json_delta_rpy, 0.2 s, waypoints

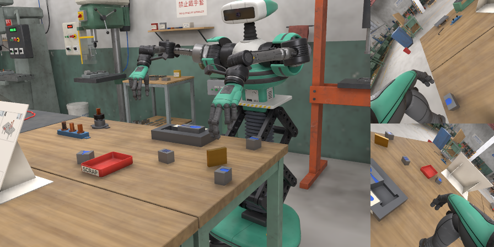R 517 -273 178, 1 0 -100, 91 41 1, 78, tips 15 0 124, 24 93 125, 6 93 125, -10 40 66, -21 40 59. L 722 367 161, 0 2 -100, -98 -21 0, 79, tips 15 0 125, 24 -93 126, 7 -94 126, -10 -40 66, -22 -39 60. Base. Camera 1506 1013 444, -68 -69 -25, -71 71 -5

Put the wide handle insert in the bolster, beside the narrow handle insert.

{"right": {"position": {"x": 4.7, "y": 8.8, "z": -0.5}, "rotation": {"roll": -0.6, "pitch": 0.3, "yaw": 0.1}, "thumb": {"thumb_x": 0.1, "thumb_y": 0.0, "thumb_z": 0.0}, "index": {"index_x": 0.0, "index_y": 0.4, "index_z": 0.4}, "middle": {"middle_x": 0.0, "middle_y": 0.5, "middle_z": 0.4}, "ring": {"ring_x": 0.0, "ring_y": -0.1, "ring_z": -0.3}, "little": {"little_x": 0.2, "little_y": -0.1, "little_z": -0.3}}, "left": {"position": {"x": 4.3, "y": 8.7, "z": -7.5}, "rotation": {"roll": -0.8, "pitch": 0.1, "yaw": -0.1}, "thumb": {"thumb_x": 0.0, "thumb_y": -0.1, "thumb_z": 0.0}, "index": {"index_x": 0.0, "index_y": -0.2, "index_z": 0.0}, "middle": {"middle_x": 0.0, "middle_y": -0.3, "middle_z": 0.0}, "ring": {"ring_x": 0.0, "ring_y": -0.1, "ring_z": 0.0}, "little": {"little_x": 0.2, "little_y": 0.1, "little_z": 0.0}}, "base": {"forward": 0.6, "left": 1.2, "turn_left": 0.1}}
